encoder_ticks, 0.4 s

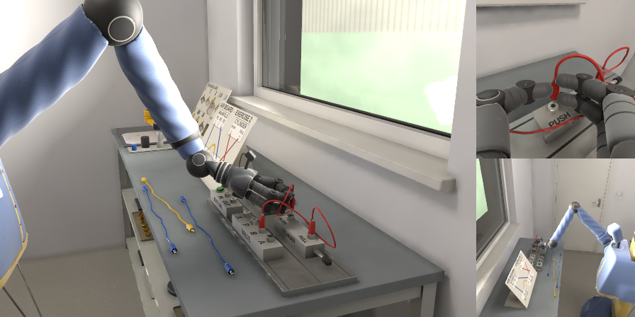R joints 133 7 -145 113 -71 -37 -50, 920 -191 109, 86 -39 -32, -43 -90 -4, 4, tips 0 -15 160, 15 10 162, -15 13 162. Torso joints 375. Base. Camera 573 -1284 538, 18 95 -27, 98 -19 -1
3558,2124,401,3332,1237,1623,1476,4,0,-15,160,15,10,162,-15,13,162,375,0,0,2048

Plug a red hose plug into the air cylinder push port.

3550,2110,396,3332,1222,1618,1483,0,0,1,150,15,-3,153,-15,-3,153,375,0,0,2048
